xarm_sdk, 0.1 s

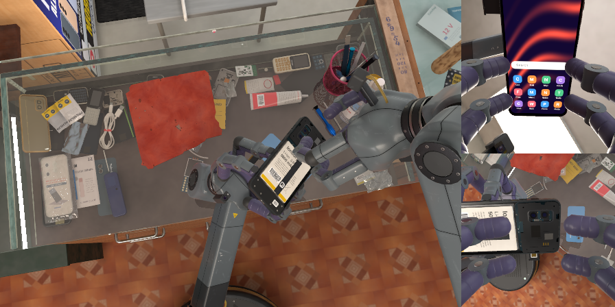R 620 259 1301, -19 44 -88, 97 -6 -24, 48, tips 22 -34 156, 22 33 156, -22 33 156, -22 -33 156. L 529 281 1277, 20 -43 88, 15 90 40, 55, tips 22 36 170, 22 -38 171, -22 -38 171, -22 40 171. Camera 406 291 1952, 17 11 -98, 58 -81 1
right.set_servo_cartesian([620.3, 258.7, 1300.8, -164.8, -24.3, 79.8])
right.set_gripper_position(269)
right.move_thumb(22.1, -33.8, 155.9)
right.move_index(22.1, 33.3, 156.0)
right.move_middle(-22.1, 33.2, 156.1)
right.move_ring(-22.1, -33.2, 156.1)
left.set_servo_cartesian([529.2, 281.4, 1277.0, 24.5, 14.0, -3.2])
left.set_gripper_position(310)
left.move_thumb(22.0, 36.1, 170.5)
left.move_index(22.1, -38.3, 170.5)
left.move_middle(-22.1, -38.4, 170.7)
left.move_ring(-22.1, 40.0, 170.9)

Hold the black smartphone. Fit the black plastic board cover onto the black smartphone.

right.set_servo_cartesian([620.9, 256.8, 1305.1, -164.8, -24.2, 79.9])
right.set_gripper_position(271)
right.move_thumb(22.1, -34.0, 155.9)
right.move_index(22.1, 34.0, 155.9)
right.move_middle(-22.1, 32.9, 156.0)
right.move_ring(-22.1, -33.4, 156.1)
left.set_servo_cartesian([529.3, 281.6, 1277.4, 24.5, 13.9, -3.2])
left.set_gripper_position(226)
left.move_thumb(22.1, 9.7, 160.0)
left.move_index(22.1, 2.2, 153.5)
left.move_middle(-22.1, 2.1, 154.2)
left.move_ring(-22.1, -2.5, 153.4)
